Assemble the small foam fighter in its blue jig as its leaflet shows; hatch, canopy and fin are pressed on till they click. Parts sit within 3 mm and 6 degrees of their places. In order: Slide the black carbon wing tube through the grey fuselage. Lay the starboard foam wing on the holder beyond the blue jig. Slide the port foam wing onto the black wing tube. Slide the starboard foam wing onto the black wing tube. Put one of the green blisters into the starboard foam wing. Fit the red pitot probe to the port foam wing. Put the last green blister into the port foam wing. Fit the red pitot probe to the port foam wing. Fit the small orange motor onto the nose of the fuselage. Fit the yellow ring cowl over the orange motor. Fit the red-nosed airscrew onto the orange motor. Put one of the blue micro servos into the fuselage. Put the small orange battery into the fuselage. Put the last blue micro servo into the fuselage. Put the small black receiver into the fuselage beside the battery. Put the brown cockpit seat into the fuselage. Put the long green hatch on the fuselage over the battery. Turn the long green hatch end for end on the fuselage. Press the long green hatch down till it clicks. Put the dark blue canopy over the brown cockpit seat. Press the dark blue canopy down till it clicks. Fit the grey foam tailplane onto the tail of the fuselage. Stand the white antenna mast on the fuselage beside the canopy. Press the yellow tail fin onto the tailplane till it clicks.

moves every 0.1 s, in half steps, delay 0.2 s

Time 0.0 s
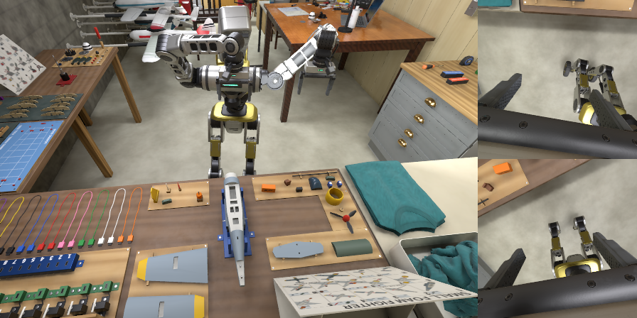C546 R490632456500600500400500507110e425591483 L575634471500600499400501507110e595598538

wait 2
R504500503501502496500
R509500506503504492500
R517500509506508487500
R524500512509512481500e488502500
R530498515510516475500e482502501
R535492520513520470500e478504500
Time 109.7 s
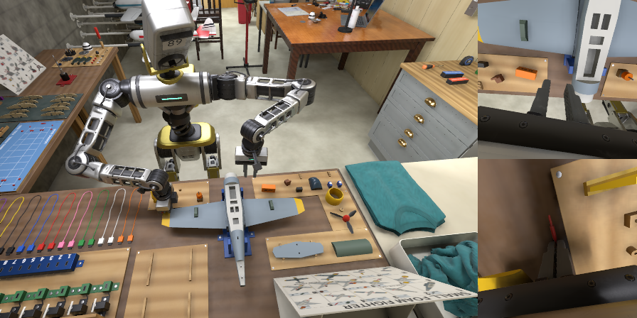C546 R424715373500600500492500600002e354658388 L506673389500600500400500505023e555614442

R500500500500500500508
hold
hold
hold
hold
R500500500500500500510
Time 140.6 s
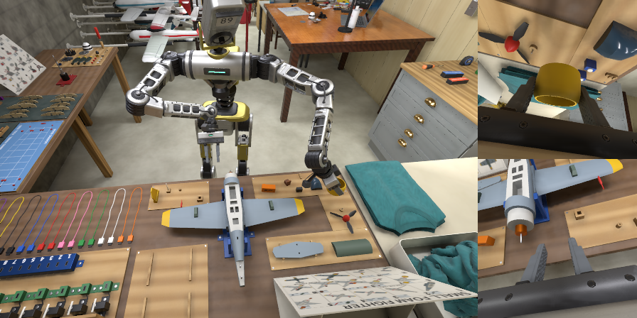C546 R461686420507572431401500490036e390624445 L593688392559581505484506598065e579619454

R395480529539500505500 L426474523476478519500
R395480529539500505500e401456578 L425492523476478519500e513488517
R393478529537500504500e411462586 L425500521476476519500e512494519
R392478531537500504500 L425502523478476522500e512502515
R394478531539502505500 L425502523478478522500e512504515
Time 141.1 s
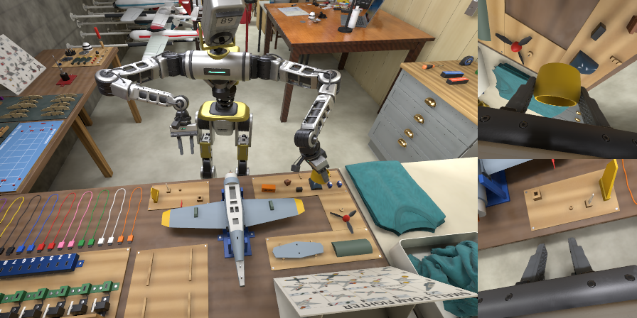C546 R432681428504591460401500489036e361613464 L574681397544590496462523590065e585615460

R395476529539502505500 L425502521476478519500e509502511
R395476529537500504500 L426502519476478519500
R402478528535500503500 L428502520476478521500
R416480524530500504500 L427502521476478521500
R451488515518500504500 L427502521476478519500
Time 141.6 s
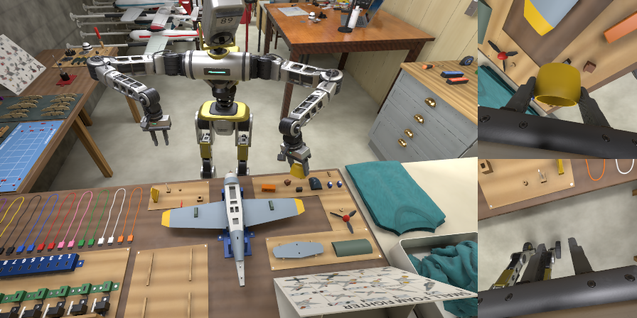C546 R405674436502600492401501490036e348612485 L553681403529594483440532573065e587616463

R481496506508500503500 L426500519476478519500
L426500519476478519500
L428500520476478521500e489502488
L428498520476478521500
L428498520476478519500
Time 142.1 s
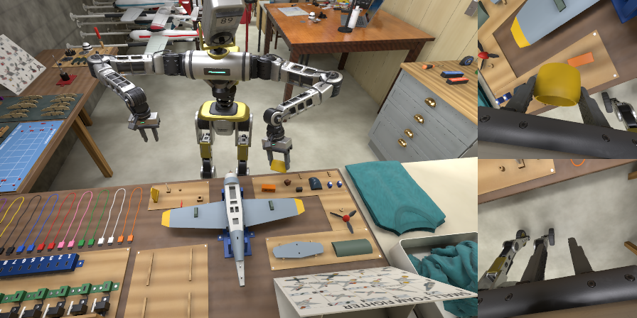C546 R398673438500600500401500490036e347612488 L534681409517593466421533551065e586618462

L428500520476476519500
L428498520476476521500
L428498520476478521500
L428498520475478519500e450518453
L430498520475478519500e441518450
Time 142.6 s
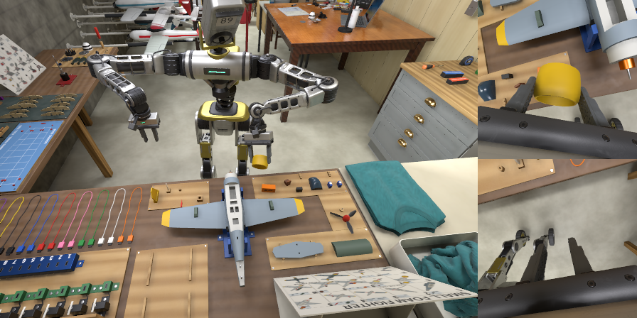C546 R398673438500600500401500490036e347612488 L514681414509585448407525526065e579622454

L430498520476478519500
L430504520476478519500
L430512518476478519500
L434530520476478519500
L440548513477480518500e415562477
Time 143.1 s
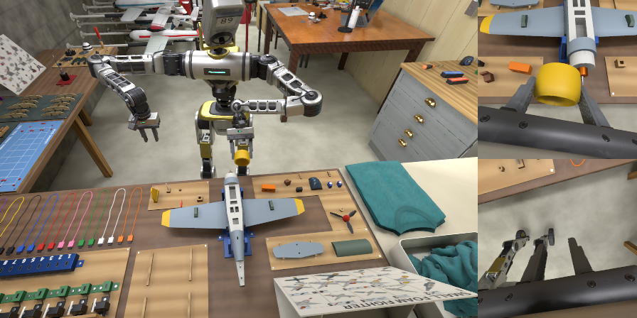C546 R398673438500600500401500490036e347612488 L493682420507572431400509499065e560630441

L459556490483486513500e444546489
L479552463491494508500
L495536447497498503500
L503516448
L503504467
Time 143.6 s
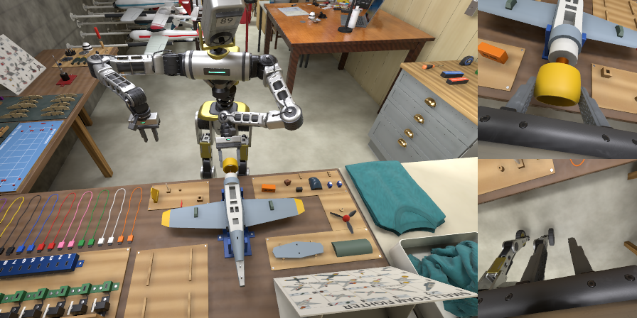C546 R398673438500600500401500490036e347612488 L485694415508564424401500489065e548641438

L502500488
hold
hold
L500498500502500501500
L500496500510500501500
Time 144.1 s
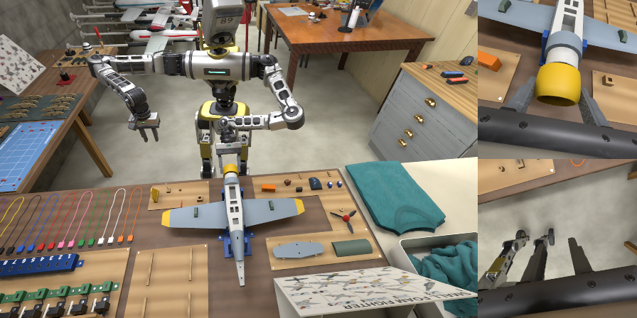C546 R398673438500600500401500490036e347612488 L486695410508564424401500490065e550640439

L499494502518498502500
L499494502522498503500e509480499
L499494502522500503500
L499496497
L500500494504500499500
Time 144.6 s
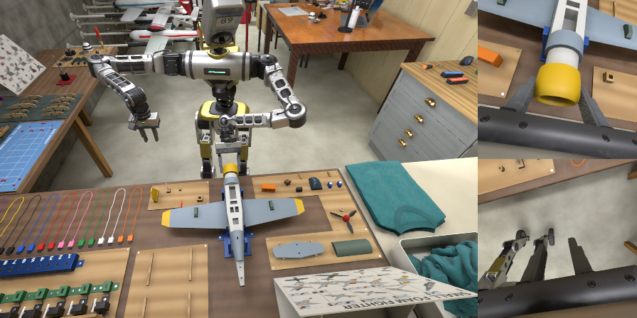C546 R398673438500600500401500490036e347612488 L486693411507575435401500489065e552637439

L501500492
L501500492
L502502494
L501504498
L501506498492500499500
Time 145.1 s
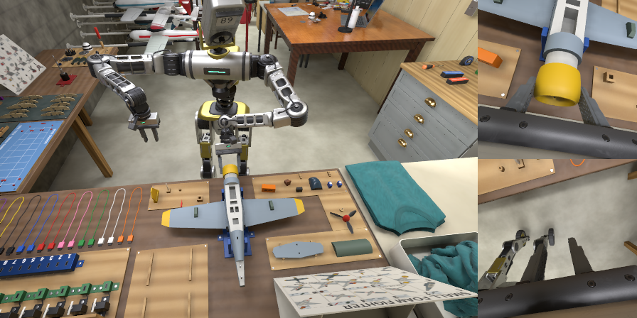C546 R398673438500600500401500490036e347612488 L486693409507577436401500489065e552636439

L501506496482500498500
L500504494477500499500
L500504494479500499500
L501502492488500498500
L501500490
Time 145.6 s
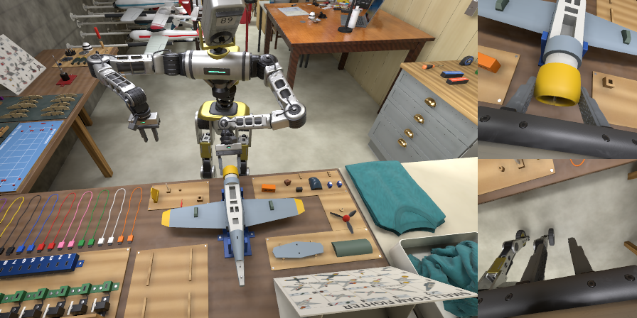C546 R398673438500600500401500490036e347612488 L486694408508566426401499489065e551639439

L502500488
L502500488
L501500490
L501500490
L501500490
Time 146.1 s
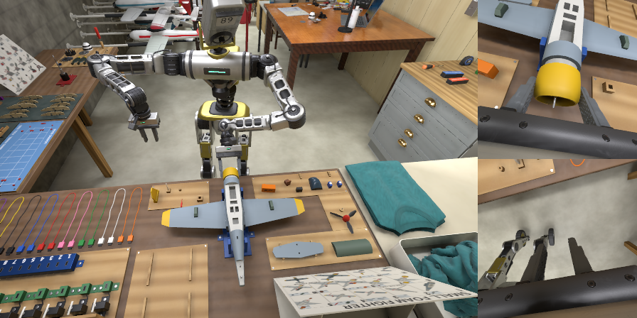C546 R398673438500600500401500490036e347612488 L486694405508565425401500489065e551639439

L501500490e499492497
L501500490
L501500490
L502500488
L501500490
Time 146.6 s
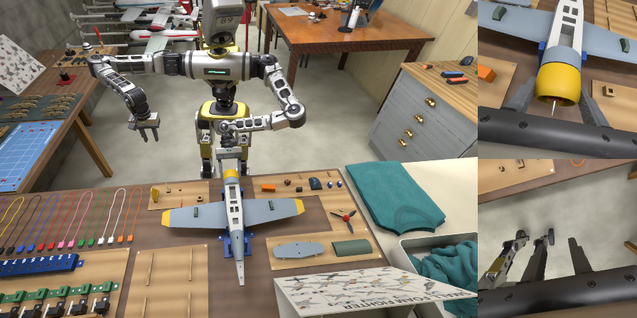C546 R398673438500600500401500490036e347612488 L486694402508565425401500489065e551638438

L501502490
L501502490
hold
hold
L501502498500500500500
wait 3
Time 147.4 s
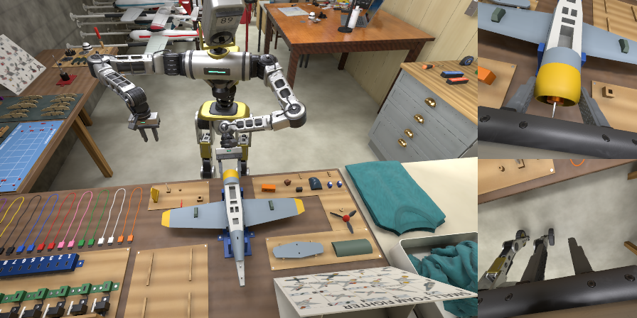C546 R398673438500600500401500490036e347612488 L486694402508565424401500490065e551638439

L500500500
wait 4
L500500500500500500515
hold
hold
hold
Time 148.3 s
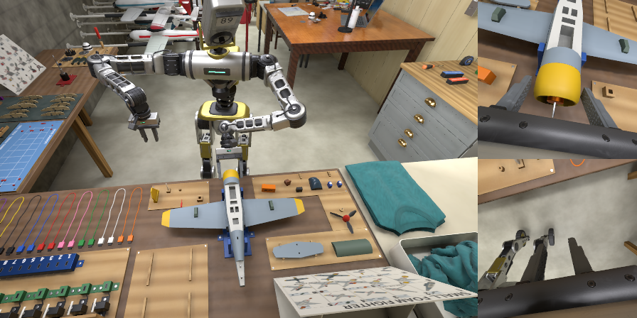C546 R398673438500600500401500490036e347612488 L486694402508565424401500490080e551638439

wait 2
L498494512
L497480533500498500500
L500460549501500498500
L507440553504504495500e508472496
L522432535508510490500e523452500
L539436505512518483500
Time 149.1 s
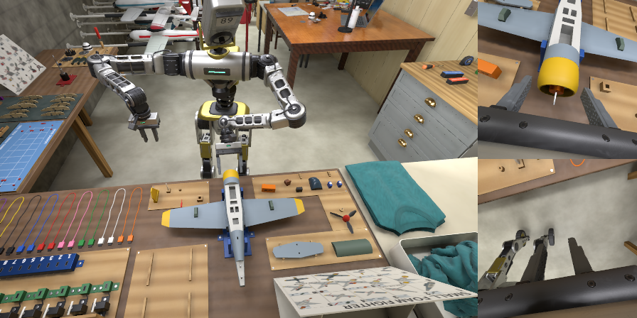C546 R398673438500600500401500490036e347612488 L486688410508565425400501490080e552635438

L555452483515522480500
R501500498 L559470476516524478500
L561486477517526476500
L560494474517526476500
L562500475517526476500
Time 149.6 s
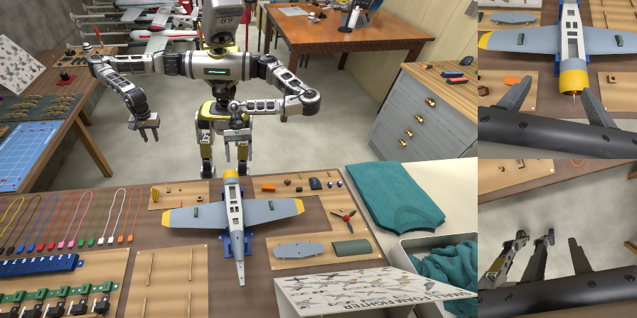C546 R398673438500600500401500490036e347612488 L499675409506573432402518510080e568622445

L562502475519526477500e541470535
Re500498500 L562502475519524477500e535474533
L562502475517524476500
L563504477517526476500
L563498475517526476500
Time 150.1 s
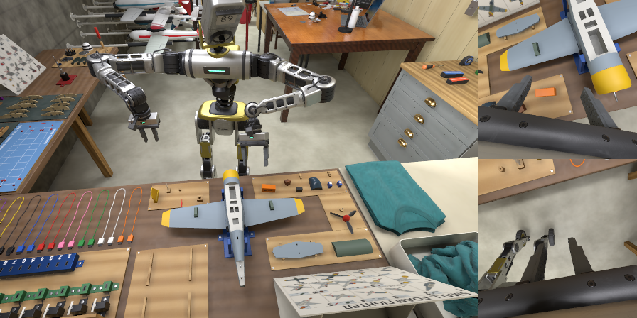C546 R398673438500600500401500490036e347612488 L515675402509582443414535537080e579616454

L563502475517526476500
L562502475517526476500
L562502475517526476500
L563500475517526476500e504486508
L563500475517526476500
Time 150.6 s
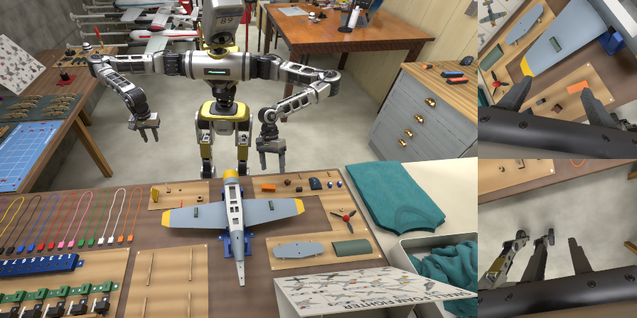C546 R398673438500600500401500490036e347612488 L534676395515588454437544564080e584615460

L563500475517526476500
L563500475517526476500
L563500475515526475500
L564500473515526474500
L564498473517526474500
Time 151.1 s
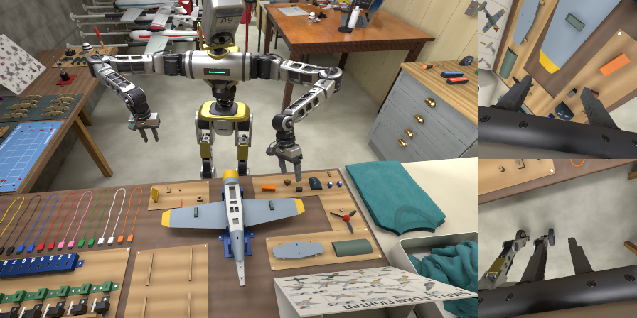C546 R398673438500600500401500490036e347612488 L549676389524590463462544581080e585613461

L562498473517526476500
L562500475517526476500
L563500475517524476500e491492490
L564498473517524476500e487490487
L564498473515526475496
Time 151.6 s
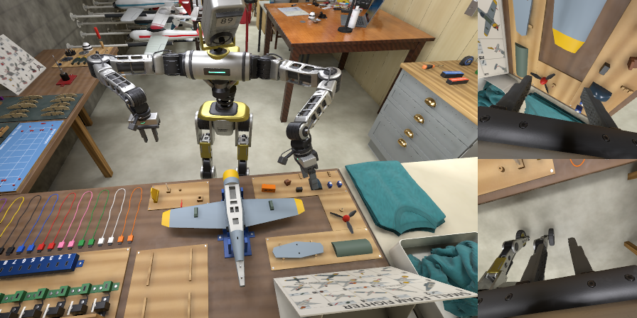C546 R398673438500600500401500490036e347612488 L568676381537588470495534594080e583612459

L564502473517526476500
L564506473517526476495
L562512473517526476500
L562528473515526475490
L560550474514524477500
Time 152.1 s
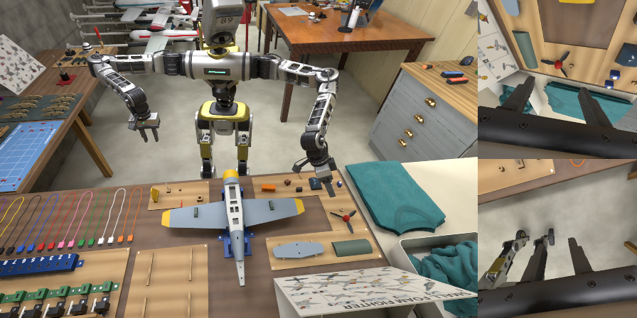C546 R398673438500600500401500490036e347612488 L584676374548583473522518596071e579613455

L552572478513520481483
L537592483510516484500
L523594489506512489496e469550473
L513584494e470542477
L505558498e480530489
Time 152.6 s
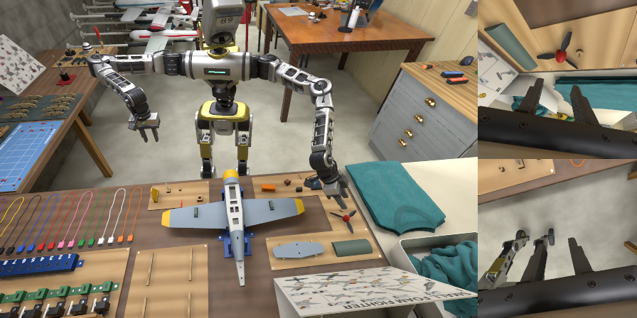C546 R398673438500600500401500490036e347612488 L597694369558577473541501591040e572624448

L500526500500500500500e492514499
hold
hold
hold
L512516496
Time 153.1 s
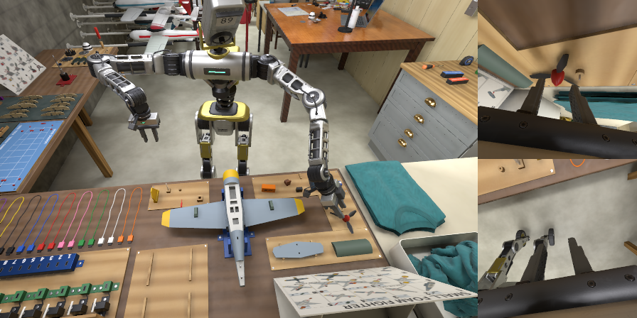C546 R398673438500600500401500490036e347612488 L598704368558577473542500591040e570628446

L523532489500502500500
L525538488
L523532489
L513518492
L505506498
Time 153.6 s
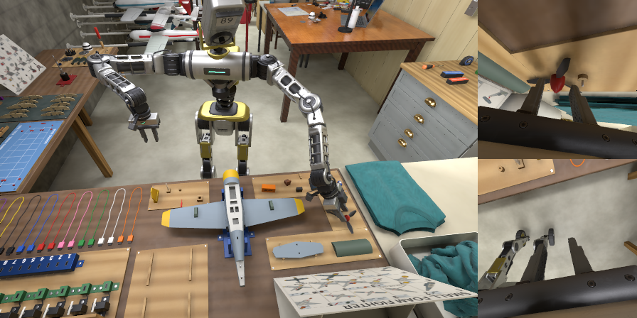C546 R398673438500600500401500490036e347612488 L603710366558577472543500590040e565636444

hold
L502500501501500498460
hold
hold
hold
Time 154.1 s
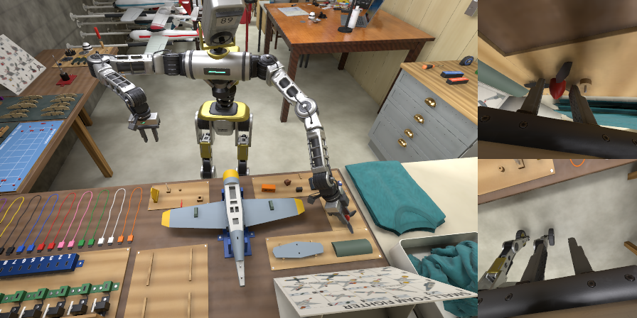C546 R398673438500600500401500490036e347612488 L604712365558576472543500590025e563637444

hold
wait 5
L497468501499498502500
L492434504497496503500
L484410509496494507500
L471408516494490511500
